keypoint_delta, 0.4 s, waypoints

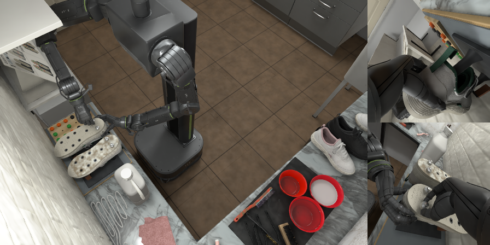R -438 1085 616, 5 100 4, 40 2 -92, 7, tips 11 25 105, 16 50 106, 5 38 59, -9 35 52, -18 34 47. L -425 1146 609, -78 -7 -62, 62 0 -78, 66, tips 14 7 104, 18 -69 106, 4 -73 106, -10 -75 103, -22 -71 92. Base. Camera 1271, 0 87 49, 100 0 0

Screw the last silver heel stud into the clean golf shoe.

R500500501498500504502500494t504495500i497505500m500500500r500500500l500500500 L500500500490499512509499488t497467502i500520497m499515497r500505500l500504501 B500500500
